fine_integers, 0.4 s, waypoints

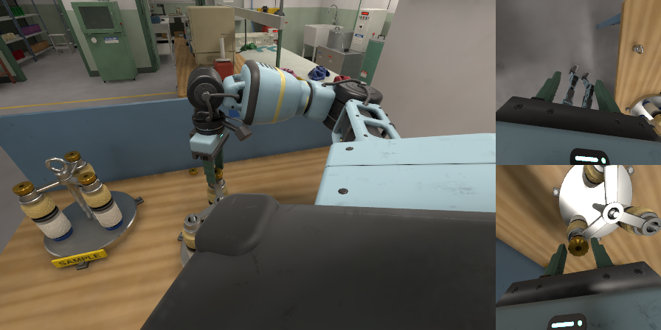R 373 -436 226, 0 0 -100, -16 99 0, 46. L 398 253 316, 0 1 -100, 31 -95 -1, 64. Base. Head -66 38. Camera 123 -79 578, 32 -72 -61, -91 -41 0
37282,-43587,22558,2574,-31304,-15,4629,39803,25274,31639,-30973,-4887,-45,6363,0,0,0,-11494,6604

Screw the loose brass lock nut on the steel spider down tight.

37281,-43582,22567,-2380,-31323,-19,0,39803,25279,31631,-30972,-4886,-44,6363,2,4,0,-11485,6604
